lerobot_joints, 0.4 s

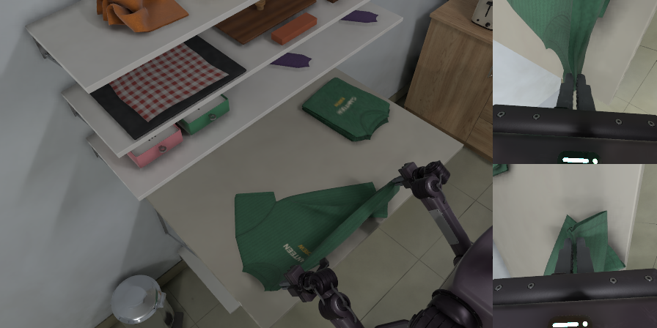R joints 5 -7 5 120 74 -87 -172, 493 -304 114, 58 0 -82, -82 0 -58, 5. L joints -9 14 5 125 -15 -82 110, 493 307 112, 56 20 -80, -82 0 -58, 4. Torso joints 755. Base. Camera 102 711 1495, 49 -37 -79, -66 -75 -6
{"right_j1.pos": 4.8, "right_j2.pos": -6.6, "right_j3.pos": 5.2, "right_j4.pos": 120.2, "right_j5.pos": 74.4, "right_j6.pos": -86.8, "right_j7.pos": -172.3, "right_grip.pos": 4, "left_j1.pos": -9.3, "left_j2.pos": 14.2, "left_j3.pos": 5.4, "left_j4.pos": 125.2, "left_j5.pos": -14.5, "left_j6.pos": -81.5, "left_j7.pos": 110.4, "left_grip.pos": 4, "t1.pos": 754.8, "forward.pos": 0.0, "left.pos": 0.0, "turn_left.pos": 0.0}

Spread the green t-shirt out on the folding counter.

{"right_j1.pos": 3.8, "right_j2.pos": -7.0, "right_j3.pos": 5.6, "right_j4.pos": 125.8, "right_j5.pos": 67.0, "right_j6.pos": -87.4, "right_j7.pos": -165.7, "right_grip.pos": 0, "left_j1.pos": -8.7, "left_j2.pos": 11.1, "left_j3.pos": 9.1, "left_j4.pos": 129.1, "left_j5.pos": -20.4, "left_j6.pos": -81.0, "left_j7.pos": 112.2, "left_grip.pos": 0, "t1.pos": 755.3, "forward.pos": 0.0, "left.pos": -0.1, "turn_left.pos": 0.0}
